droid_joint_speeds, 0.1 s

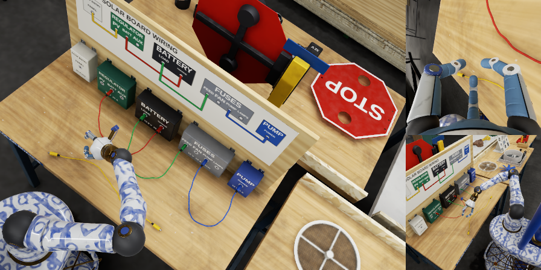R joints 69 69 77 124 -36 31 122, 465 108 93, 15 73 -67, -13 -66 -74, 34, tips 0 -25 146, 22 12 146, -22 13 146. Torso joints 551. Base. Camera -23 -411 1523, 49 12 -86, 55 -81 21

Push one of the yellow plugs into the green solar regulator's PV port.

[-0.17, 0.21, 0.05, -0.14, 0.04, 0.54, -0.46, 0.76, 0.000, 0.000, 0.000, 0.000, 0.000, 0.000, 0.000, 0.000, 0.000, 0.000, 0.000, 0.000, 0.00]
